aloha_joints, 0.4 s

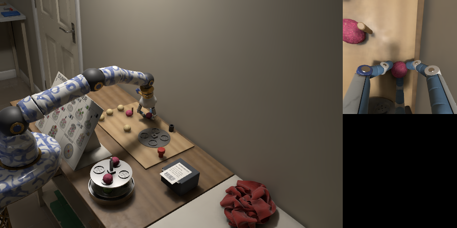R joints 3 68 16 47 -9 52 35, 753 66 893, 23 14 -96, 85 -50 14, 33, tips 0 -26 147, 20 12 146, -21 12 146. Torso joints 577. Base. Camera -189 -1107 1861, 58 62 -53, 76 -64 9
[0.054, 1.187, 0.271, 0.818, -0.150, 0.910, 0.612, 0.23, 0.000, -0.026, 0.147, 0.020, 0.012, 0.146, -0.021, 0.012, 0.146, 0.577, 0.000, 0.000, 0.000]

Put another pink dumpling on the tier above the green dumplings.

[0.130, 1.060, 0.297, 1.020, -0.143, 0.852, 0.538, 0.12, 0.000, -0.020, 0.145, 0.013, 0.007, 0.144, -0.013, 0.008, 0.143, 0.577, 0.000, 0.000, 0.000]
